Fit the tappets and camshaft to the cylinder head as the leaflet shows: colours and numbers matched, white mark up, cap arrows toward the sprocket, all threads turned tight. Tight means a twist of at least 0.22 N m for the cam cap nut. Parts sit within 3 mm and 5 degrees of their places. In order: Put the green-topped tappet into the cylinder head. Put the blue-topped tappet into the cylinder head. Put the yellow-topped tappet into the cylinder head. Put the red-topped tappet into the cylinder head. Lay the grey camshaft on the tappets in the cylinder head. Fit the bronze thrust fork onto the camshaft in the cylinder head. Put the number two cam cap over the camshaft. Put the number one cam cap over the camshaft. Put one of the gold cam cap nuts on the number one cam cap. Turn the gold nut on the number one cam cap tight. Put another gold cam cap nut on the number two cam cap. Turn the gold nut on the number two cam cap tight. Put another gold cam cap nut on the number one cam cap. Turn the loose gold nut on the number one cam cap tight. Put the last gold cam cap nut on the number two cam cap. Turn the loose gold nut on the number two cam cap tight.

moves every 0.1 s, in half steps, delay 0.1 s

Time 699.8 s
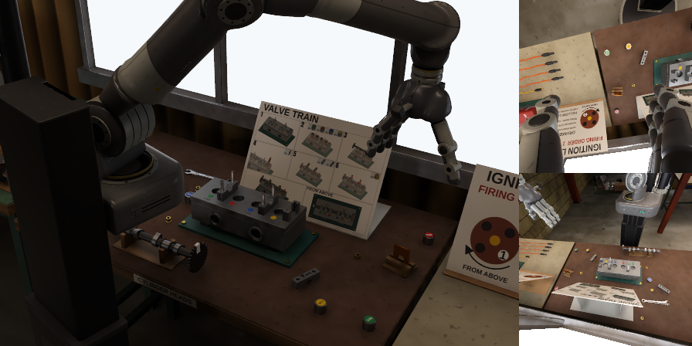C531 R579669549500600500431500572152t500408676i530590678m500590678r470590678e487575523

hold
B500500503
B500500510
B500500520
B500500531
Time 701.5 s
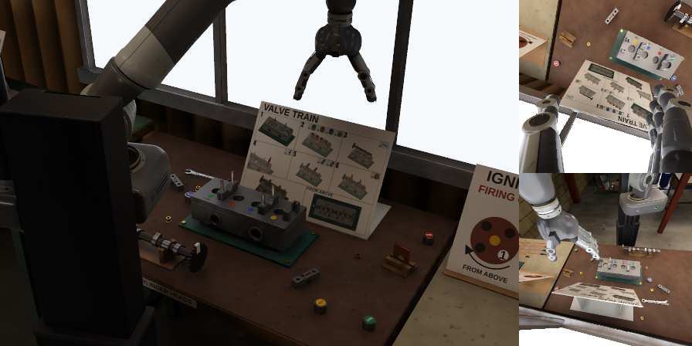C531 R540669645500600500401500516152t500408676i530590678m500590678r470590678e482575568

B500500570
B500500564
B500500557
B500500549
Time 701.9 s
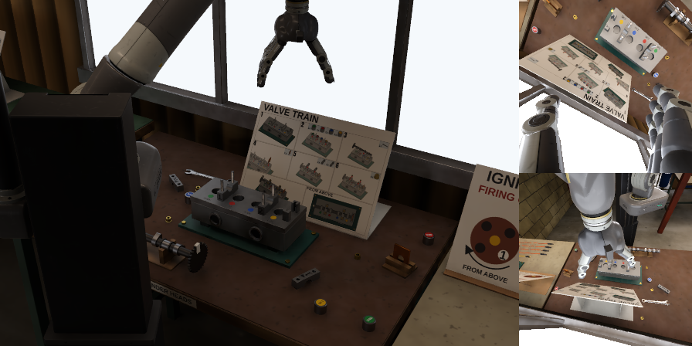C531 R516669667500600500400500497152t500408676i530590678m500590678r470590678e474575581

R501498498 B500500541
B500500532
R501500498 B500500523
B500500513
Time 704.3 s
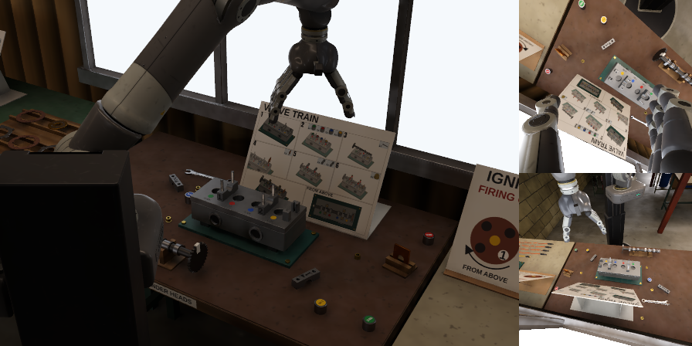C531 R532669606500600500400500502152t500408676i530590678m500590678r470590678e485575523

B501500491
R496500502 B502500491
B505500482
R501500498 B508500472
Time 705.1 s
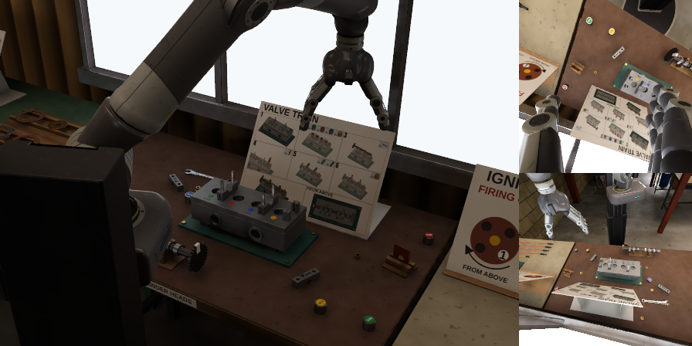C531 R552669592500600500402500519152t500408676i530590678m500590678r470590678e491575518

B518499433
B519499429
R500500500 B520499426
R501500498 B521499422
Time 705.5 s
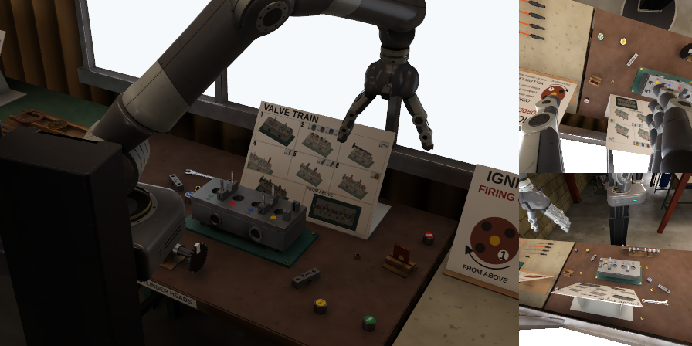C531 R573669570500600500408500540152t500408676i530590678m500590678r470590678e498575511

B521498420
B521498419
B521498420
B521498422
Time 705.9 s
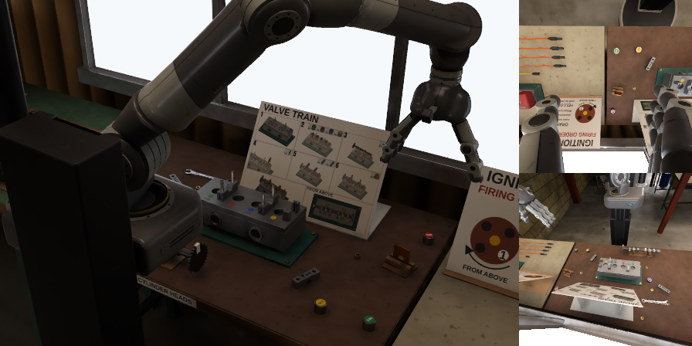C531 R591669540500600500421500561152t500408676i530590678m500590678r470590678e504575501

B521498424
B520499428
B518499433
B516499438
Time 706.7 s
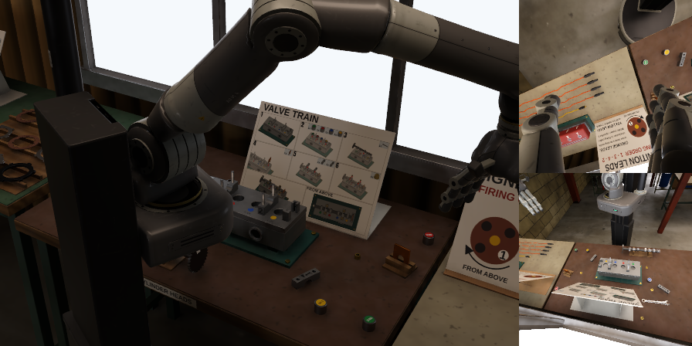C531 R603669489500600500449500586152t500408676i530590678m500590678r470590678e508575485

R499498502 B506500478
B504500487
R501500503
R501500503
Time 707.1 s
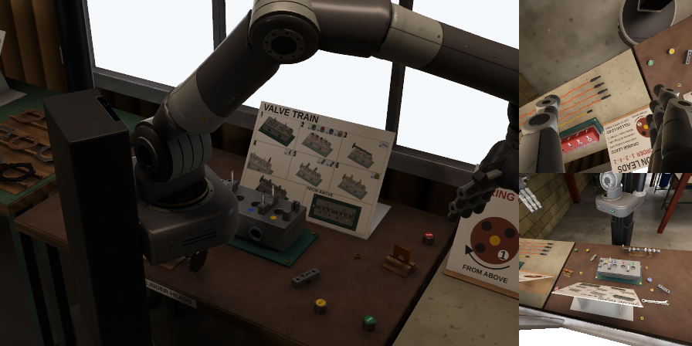C531 R604669483500600500453500588152t500408676i530590678m500590678r470590678e508575483

hold
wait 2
Ri500501500r500501500
Ri500508497r500508497
Ri500517491r500517491
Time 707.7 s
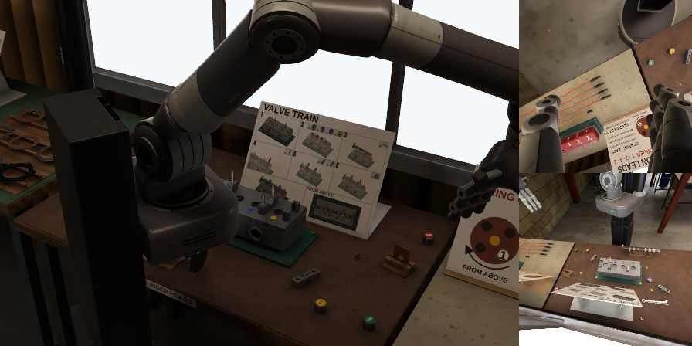C531 R604669483500600500453500588152t500408676i530591678m500590678r470591678e508575483

Ri500528483r500528483
Ri500523485r500523485
Ri500517487r500517487
Ri500509493r500509493
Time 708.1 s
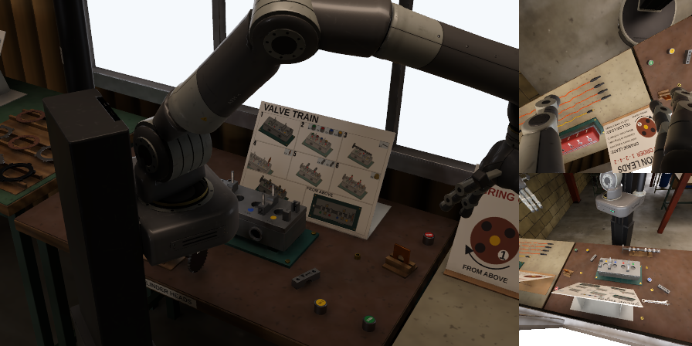C531 R604669483500600500453500588152t500407676i530618663m500590678r470618663e508575483

hold
hold
R494480501500506500500t500506500m500494500
R487462501500514500500t500512500m500488500
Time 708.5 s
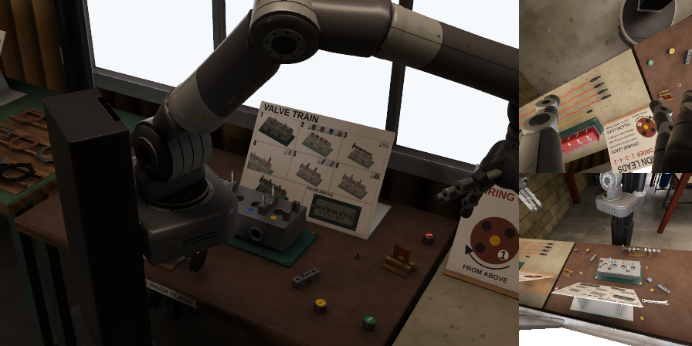C531 R603669483500600500453500588152t500408676i530625657m500590678r470625657e507574483

R458454501500516500500t500511500m500489500
R428456502500518500500t500510499m500490499
R407466502500520500500t500508499m500490499
R396482504502522501500t500507500m500489500
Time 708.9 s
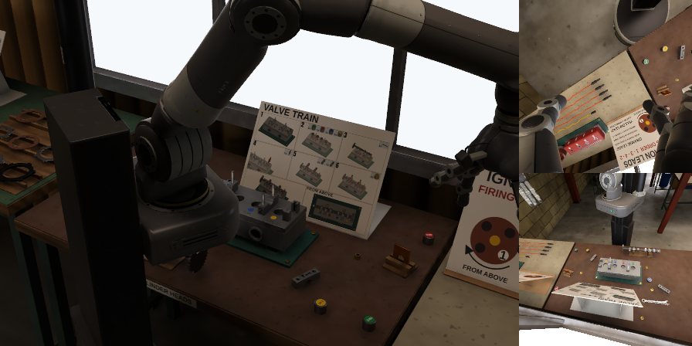C531 R590658483501600500467501594128t500422676i530625657m500573678r470625657e494564489

R393496505502524501500t500506500m500488500
R393506507501526503500t500507500m500487500
R397522517501530503500t500507500m500488500
R406540528502532501500t500508500m500488500
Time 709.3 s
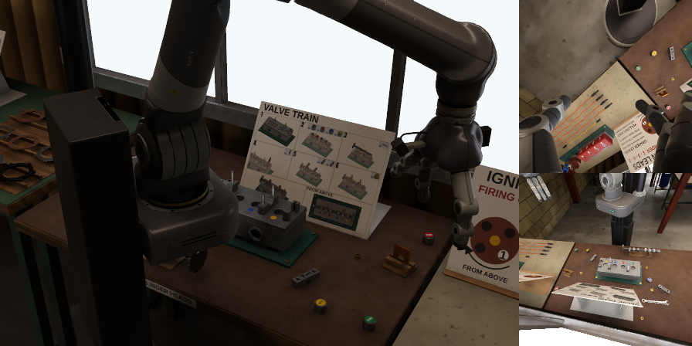C531 R566660486501600500487500599105t500430676i530625657m500558678r470625657e476554504

R428560538502532501500t500508500m500488500
R447576546501532503500t500509500m500488495
R470586552501532503500t500510499m500488489
R486590556500532500500t500510499m500487483e527510470
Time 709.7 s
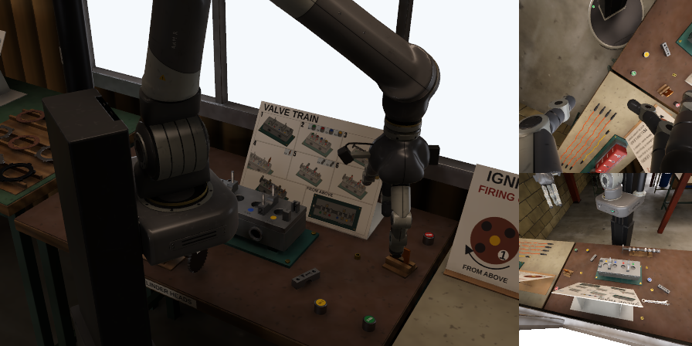C531 R554674494500600500509500600084t500437676i530625657m500545675r470625657e473552510

R495590557500530500500t500510500m500490487
R498590557500528500500t500510500m500496493
R499592558501526498500t500512493m500498498
R499592558501524498500t500512489
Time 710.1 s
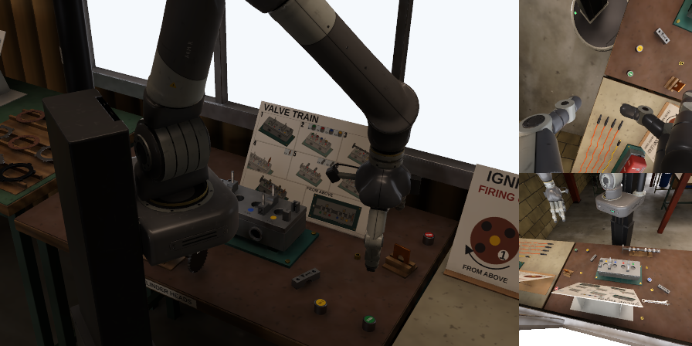C531 R553696508499600500534500594059t500451675i530625657m500533660r470625657e485557502

R501592556501520498500t500511485
R503592556501518498500t500511490m500496499
R507594553499516497500t500512498i500497502m500486494r500497502
R511594551498514499500t500499500i500499500m500501500r500499500
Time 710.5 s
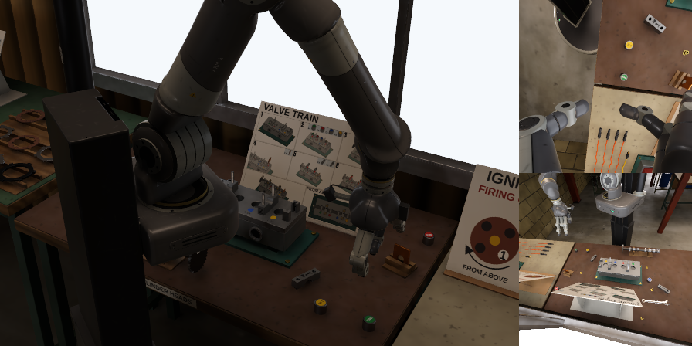C531 R553715519499600500547500588043t500464661i530625657m500531660r470625657e504565501

R516594547500508500500t500498497i500501499r500501499
R521594543501504498500t500498496m500506502
R524588536m500503501
R525578531t500500499
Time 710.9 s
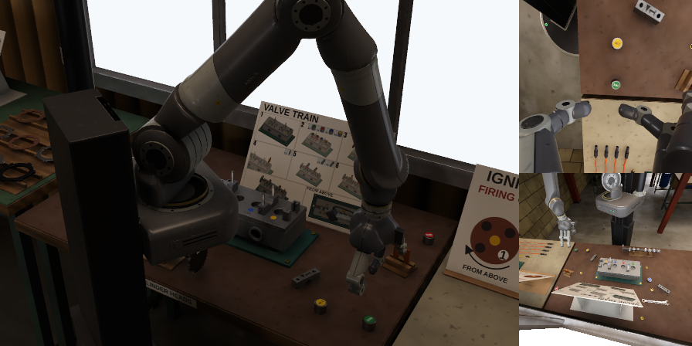C531 R557738530499600501553500585043t500465658i530625656m500531660r470625656e524578508

R523564523
R520550516e540540527
R513538506e527530521
R504528501e518520517
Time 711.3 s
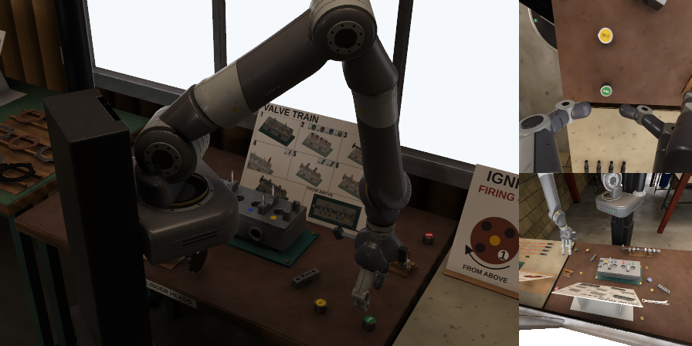C531 R561749534499600501552500585044t500465658i530625657m500532660r470625657e534588514

R502520501e513514513
R500516500e510512510
R500512500e507508507
R500508500e504506505
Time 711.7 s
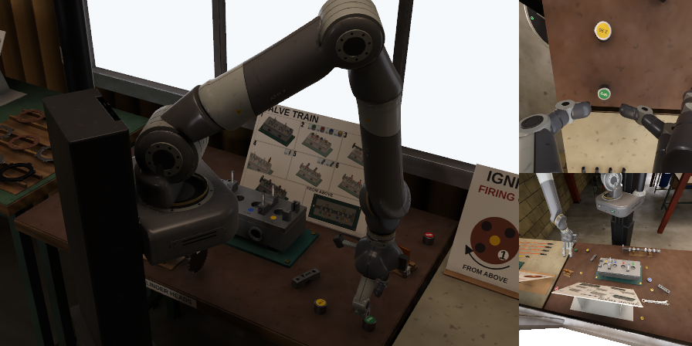C531 R561753533499600500552500585044t500465658i530625657m500532660r470625657e536591516

R500504500e502502504
R500502500e501502503
Re501500503
hold
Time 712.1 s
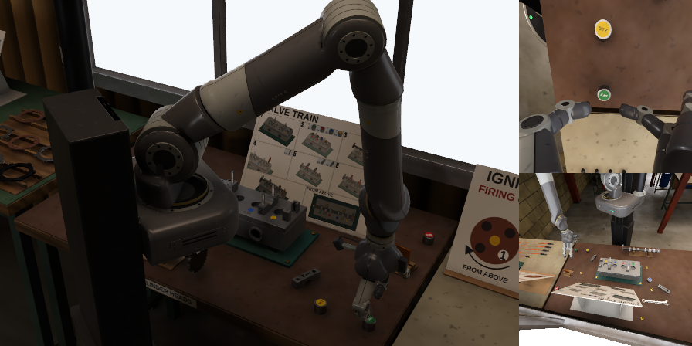C531 R561754534500600500552500585044t500465658i530625657m500532660r470625657e536591516

hold
hold
R500516500498500499500
R500532500
R500540500
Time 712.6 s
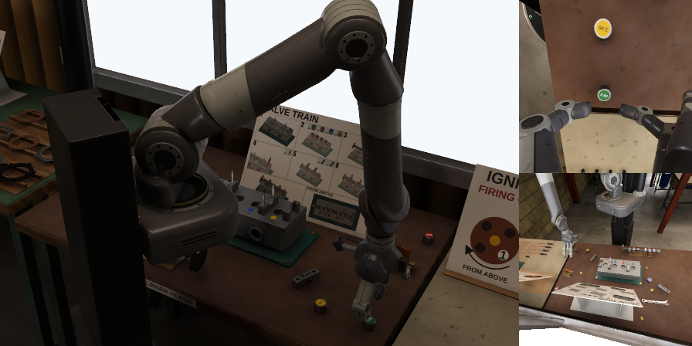C531 R561758534500600500552500585044t500465658i530625657m500532660r470625657e538594519

R501540498
R498534499
R500524500
R500512500
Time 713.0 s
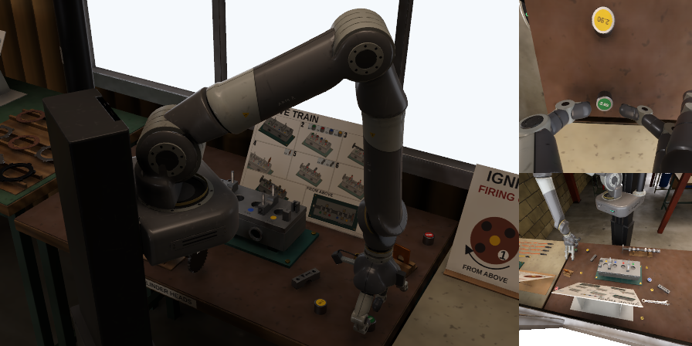C531 R561765533500600500552500585044t500465658i530625657m500532660r470625657e542600523

hold
hold
hold
Rt500506500m500496500
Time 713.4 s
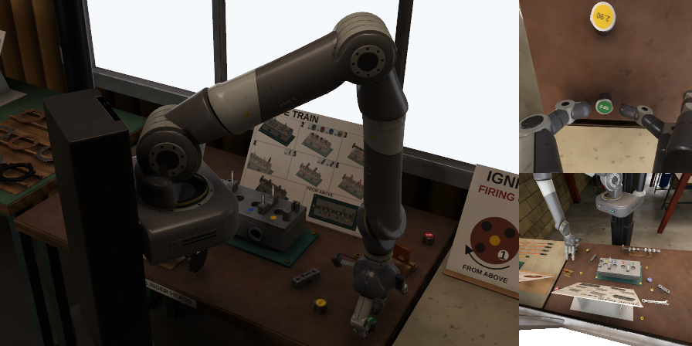C531 R561766533500600500552500585044t500465658i530625657m500532660r470625657e542600523

Rm500495500
Rt500506500m500495500
Rt500504500m500495500
Rt500503500m500495500
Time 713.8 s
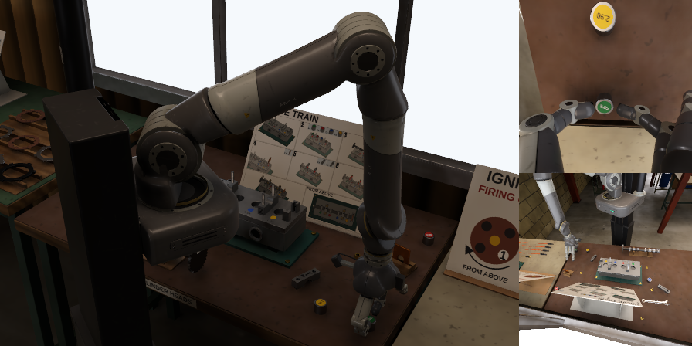C531 R561766533500600500552500585031t500472658i530625657m500526660r470625657e542600523

Rm500495500
Rt500503500m500495500
Rt500503500m500495500
Rt500504500m500495500
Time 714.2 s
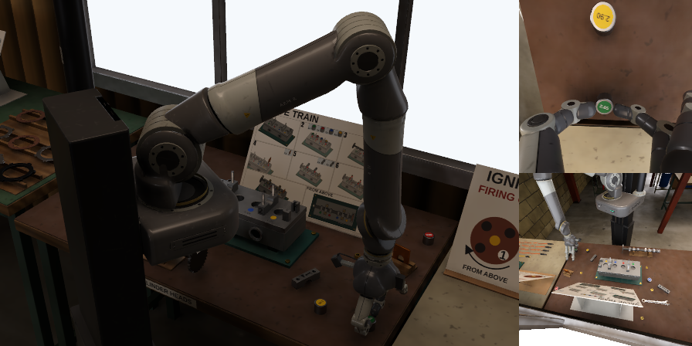C531 R561766533500600500552500585024t500474658i530625657m500521660r470625657e542600523

Rt500500499m500499500
Rt500501499i500497503m500497498r500497503
Rt500502498i500493506m500496497r500493506
R500498500t500503499i500493506m500494498r500493506
R500482500i500494505m500495499r500494505
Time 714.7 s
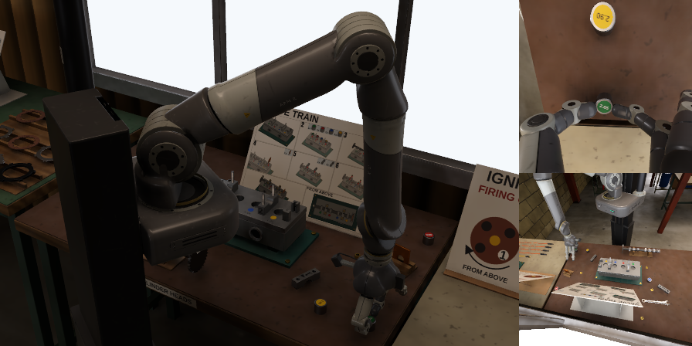C531 R561765533500600500552500585022t500474658i530620661m500520659r470620661e542600523

R499460502t500504499i500493505r500493505
R498434503t500505498i500493505m500494497r500493505e466448465
R496416507t500506498i500492506m500493497r500492506
R490404510i500492505m500491496r500492505
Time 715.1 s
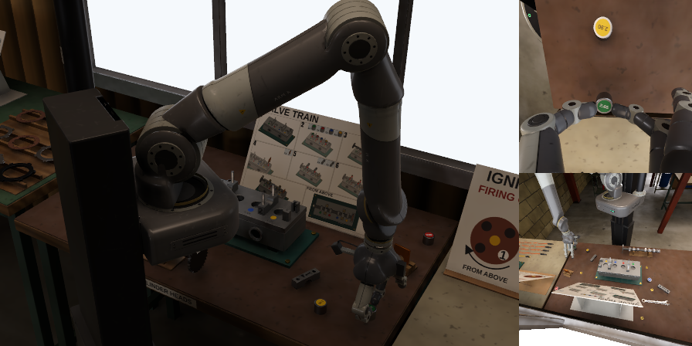C531 R561750534501600500552500585022t500475658i530611668m500520660r470611668e535589517

R485400519i500492505r500492505
R475402529
R467408538t500506497i500494504r500494504
R457416548
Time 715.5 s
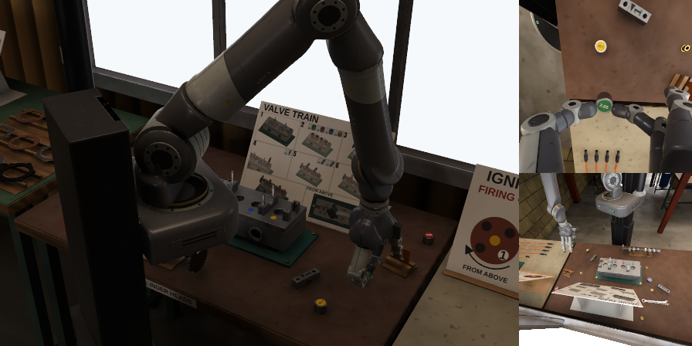C531 R556731540501600500552500585022t500475658i530604672m500520660r470604672e519573515

R451426558
R446438565i500499500r500499500
R442446572
R437458575
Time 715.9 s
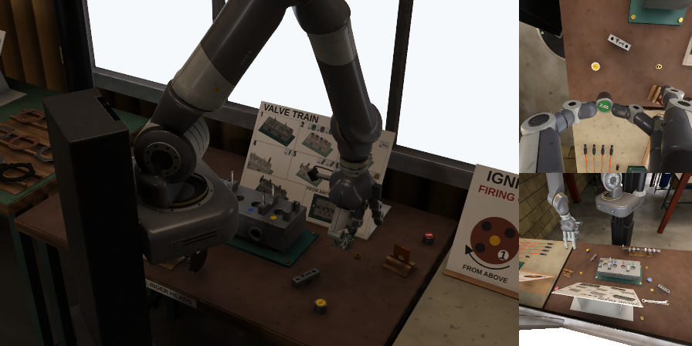C531 R543715556501600499552500585022t500475658i530600674m500520660r470600674e505562521

R433466578i500498501r500498501
R432474579
R432478579i500496501r500496501
R432482579e478492526
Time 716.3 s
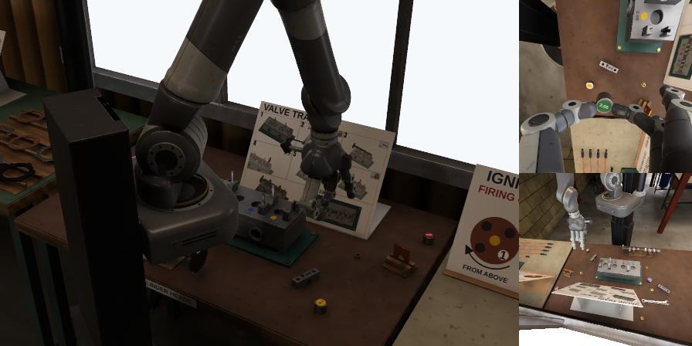C531 R530710571501600499552500585022t500475658i530598675m500520660r470598675e495558529

R430482581i500498501r500498501
R433482580i500498501r500498501
R433482580
R432482579
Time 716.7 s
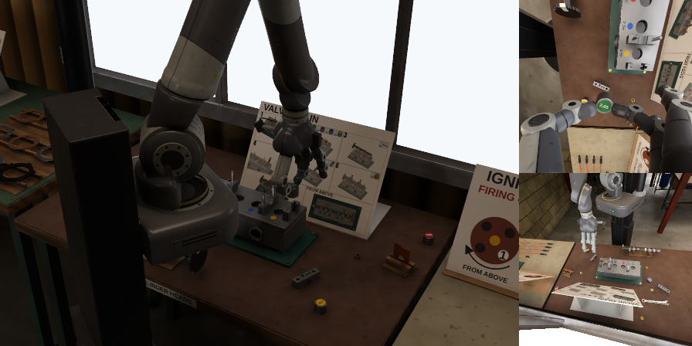C531 R513705591501600499552500585022t500475658i530595676m500520660r470595676e491557536

R432482579
R432482579
R432482579
R432484579
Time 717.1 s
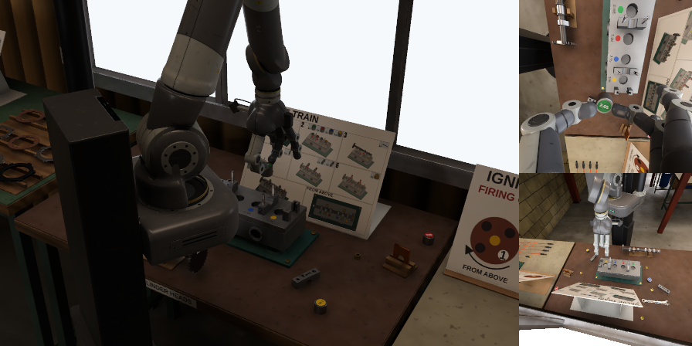C531 R497701608501600499552500585022t500475658i530595676m500520660r470595676e488557544

R432486579
R432496579
R433508580
R437530575
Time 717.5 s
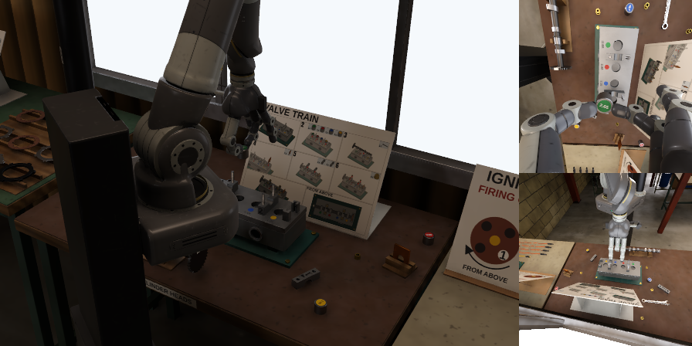C531 R484701624501600499552501585022t500475658i530595676m500520660r470595676e489561556

R442550567e520544581
R450570556
R462582545
R470582533
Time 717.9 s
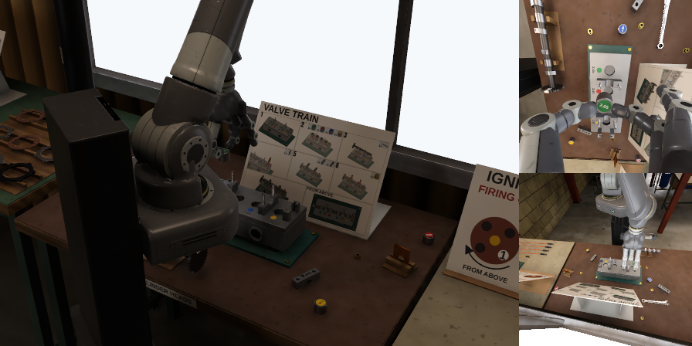C531 R472718638500600499552501585022t500475658i530595676m500520660r470595676e492572575

R479576524
R487564515
R492552512
R497538505
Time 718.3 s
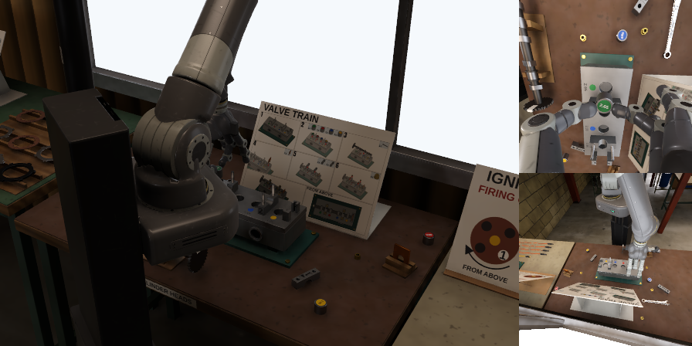C531 R469730641500600499552501585022t500475658i530595676m500520660r470595676e491582587

R499528502
R501520498
R501516498t500504498m500494497
R500510500502500501500t500503498i500504498m500496498r500504498
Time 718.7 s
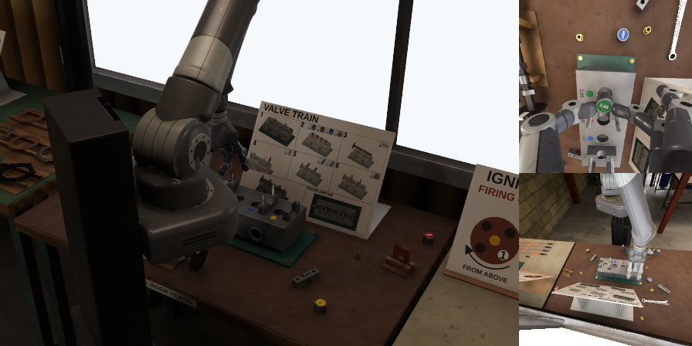C531 R469736641500600500552500585022t500475658i530595676m500520660r470595676e491585590

R500506500i500507496r500507496
R501504498i500509496r500509496
Ri500508496r500508496
hold
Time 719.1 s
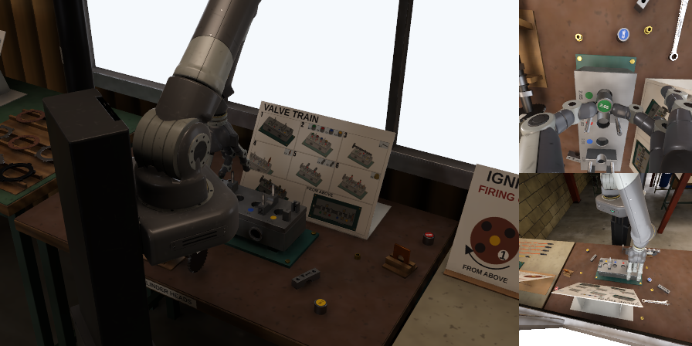C531 R469737641500600500552500585022t500475658i530604672m500520660r470604672e491585591

R500500500
Ri500502499r500502499
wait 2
R501504498501500498500
R501510498
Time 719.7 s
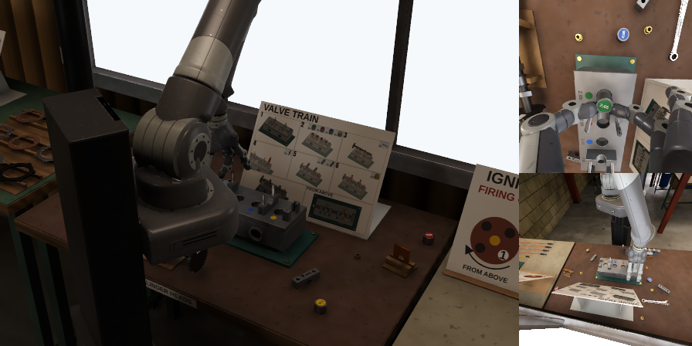C531 R469737641500600500552500585022t500475658i530607670m500520660r470607670e490585591

R498510499501500498500
R498510499502500497500
R499510497
R500510500
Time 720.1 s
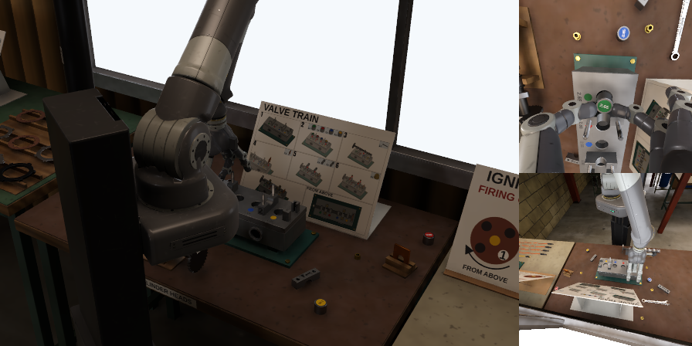C531 R469740641502600501552498585022t500475658i530607670m500520660r470607670e488586593

R500512500
R500512500
R500510500
R501510498
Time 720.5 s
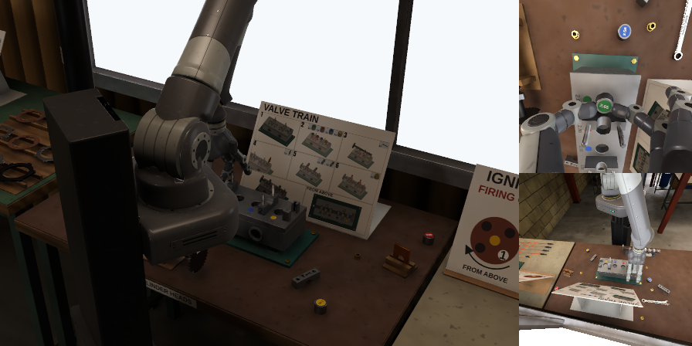C531 R469742641502600501552498585022t500475658i530607670m500520660r470607670e488588594

R501510498
R500510500
R500508500
Rt500503499m500495498
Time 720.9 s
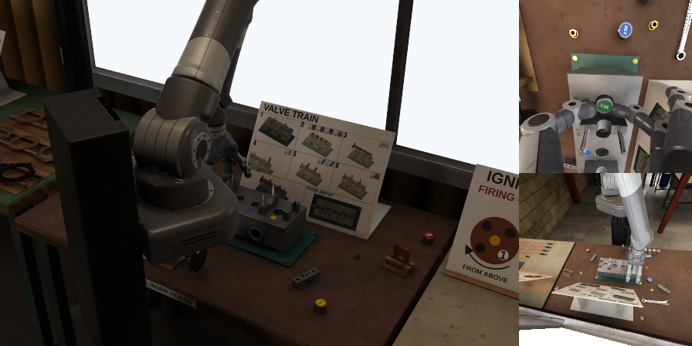C531 R469744641502600501552498585022t500475658i530607670m500520660r470607670e488589596

Ri500499501m500494498r500499501
Rt500504499i500496502m500493497r500496502
Ri500495503m500492497r500495503
Rt500502499i500498501m500496498r500498501
Rt500501500i500503498m500499500r500503498
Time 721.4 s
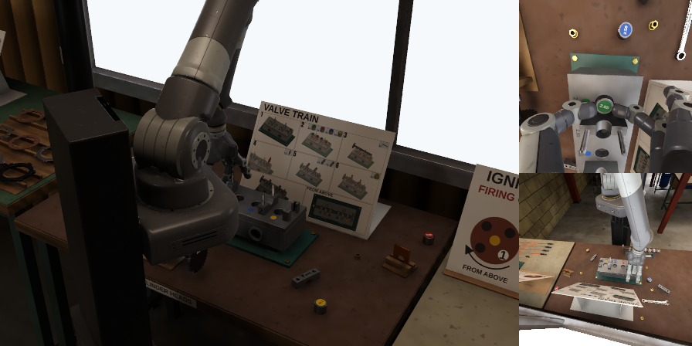C531 R469744641502600502552498585022t500475658i530603673m500520660r470603673e488589595

R500502500t500499500m500501500
R500500500t500497500m500503500
R498490499t500495500m500505500
R497472501t500492500i500505497m500509500r500505497
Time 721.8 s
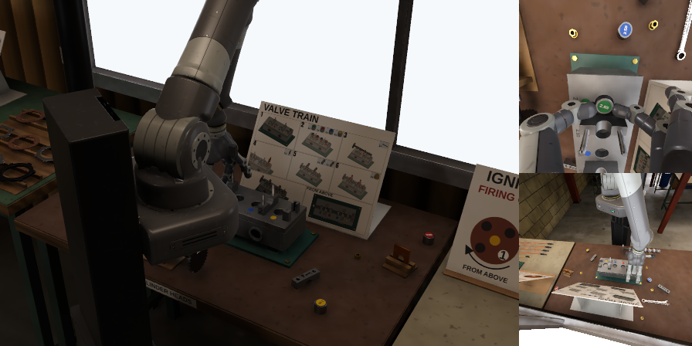C531 R469743641502600501552498585029t500471658i530607670m500523660r470607670e488589595

R487462513t500493500i500511493m500510500r500511493
R469470535i500513491r500513491e497500501
R450492556i500512491r500512491
R438520569499498502500i500508493r500508493
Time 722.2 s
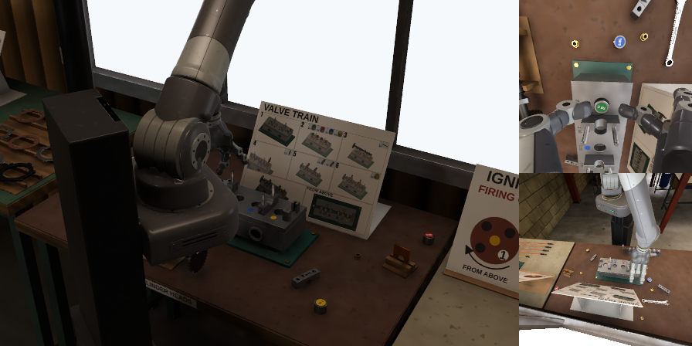C531 R461738650502600501552498585043t500466657i530621660m500532660r470621660e486588595

R434536572498498503500
R442540564
R451536554i500502498r500502498
R461532543
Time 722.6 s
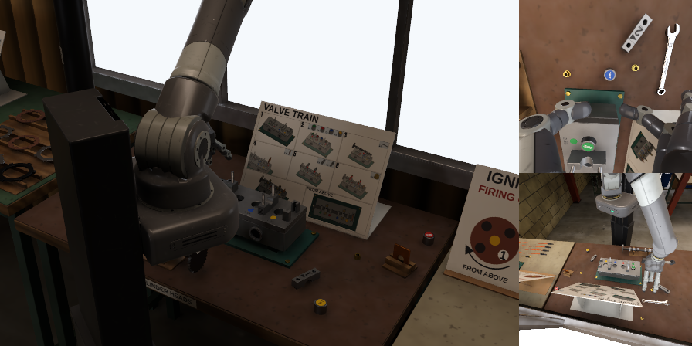C531 R450746662500600500552500586044t500465658i530624658m500532660r470624658e480601606

R474528528502498501500
R489528512
R499524502
R501518498
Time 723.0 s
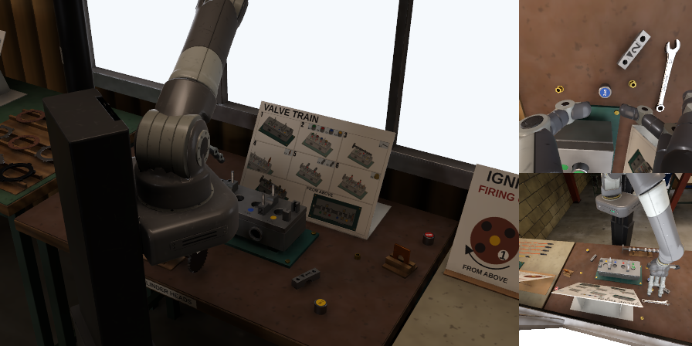C531 R447753666500600500551500586044t500465658i530624657m500532660r470624657e477608610

R500514500
R502510501
R503506499
R501504498
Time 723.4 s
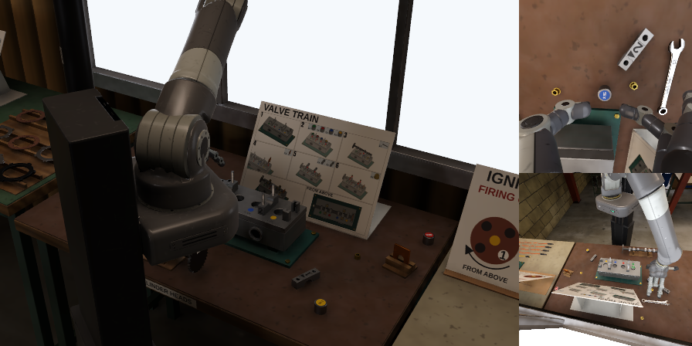C531 R447755666500600500551500586044t500465658i530624657m500532660r470624657e477609611

hold
hold
hold
R499514502500502500500
R499528502
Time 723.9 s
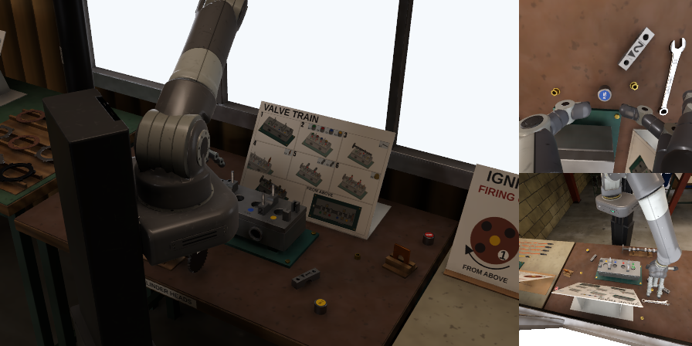C531 R447755666500600500551500586044t500465658i530624657m500532660r470624657e477610611

R499538502
R499538502500500500500
R498532499
R500520500
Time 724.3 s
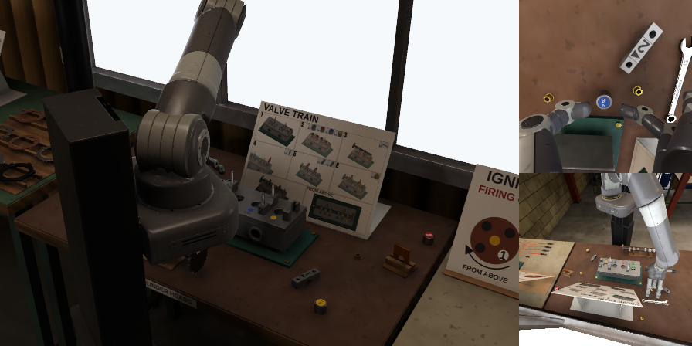C531 R446764667500600500552500586044t500465658i530625657m500532660r470624657e475617614

R501510498
hold
R500500500
hold
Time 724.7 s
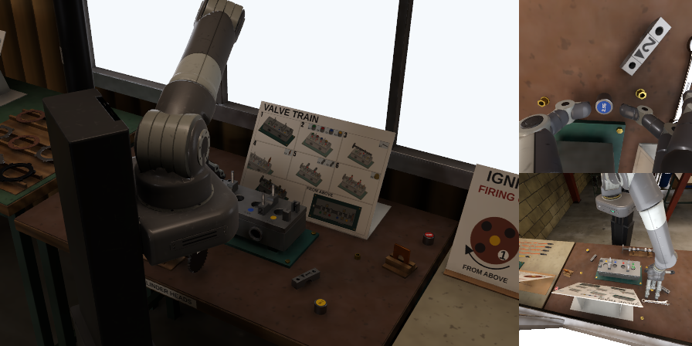C531 R446766667500600500552500586044t500465658i530625657m500532660r470624657e475617614

Rt500506500m500496500
Rm500495500
Rt500506500m500495500
Rt500504500m500495500
Rt500503500m500495500
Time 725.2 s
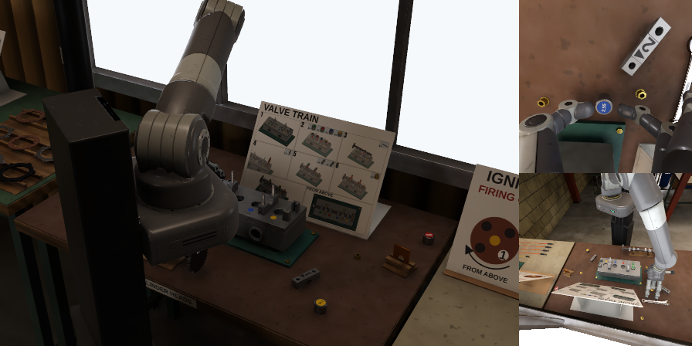C531 R446765667500600500552500586034t500471658i530625657m500528660r470624657e475617614

Rm500495500
Rt500503500m500495500
Rt500503500m500495500
Rt500504500m500495500
